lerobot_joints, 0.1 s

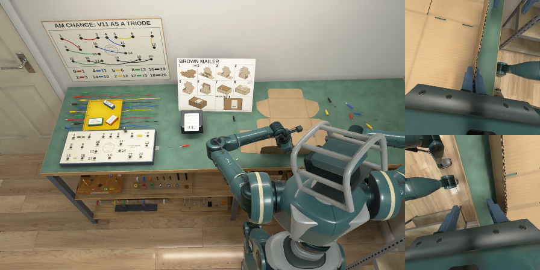R joints 107 61 -125 124 -88 63 -29, 353 -231 57, -4 14 -99, 100 -4 -5, 63. L joints 70 26 -86 100 -98 57 -22, 422 -49 51, 0 -54 -84, -100 4 -3, 3. Torso joints 383. Base. Camera -374 396 1360, 57 1 -82, -2 -100 -2
{"right_j1.pos": 106.8, "right_j2.pos": 61.4, "right_j3.pos": -125.5, "right_j4.pos": 123.7, "right_j5.pos": -87.8, "right_j6.pos": 62.8, "right_j7.pos": -29.5, "right_grip.pos": 58, "left_j1.pos": 69.6, "left_j2.pos": 25.9, "left_j3.pos": -85.5, "left_j4.pos": 100.1, "left_j5.pos": -98.5, "left_j6.pos": 57.3, "left_j7.pos": -22.1, "left_grip.pos": 2, "t1.pos": 383.2, "forward.pos": 0.0, "left.pos": 0.0, "turn_left.pos": 0.0}

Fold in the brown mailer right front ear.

{"right_j1.pos": 104.6, "right_j2.pos": 60.7, "right_j3.pos": -123.5, "right_j4.pos": 117.3, "right_j5.pos": -85.3, "right_j6.pos": 60.2, "right_j7.pos": -35.7, "right_grip.pos": 58, "left_j1.pos": 69.5, "left_j2.pos": 25.9, "left_j3.pos": -85.5, "left_j4.pos": 100.0, "left_j5.pos": -98.4, "left_j6.pos": 57.3, "left_j7.pos": -22.1, "left_grip.pos": 0, "t1.pos": 383.1, "forward.pos": 0.0, "left.pos": 0.0, "turn_left.pos": 0.0}
